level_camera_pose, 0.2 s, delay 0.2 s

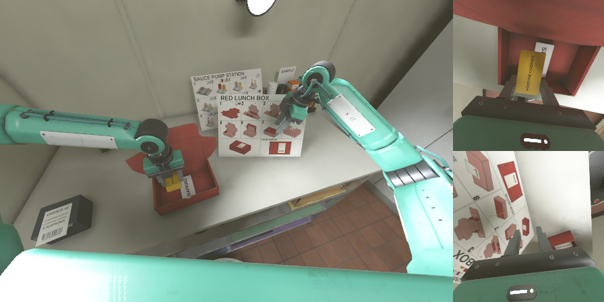R 206 373 472, -27 95 13, -4 12 -99, 34. L -194 469 288, -3 100 0, 93 2 36, 50. Base. Head 3 47. Camera 599, 0 74 67, 100 0 0
R551593368473595513496512401034 L452617322497600500593502536050 B500500500 E500500

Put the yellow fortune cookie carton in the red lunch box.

R552593368473595513496513401035 L472619330490597523593501536048
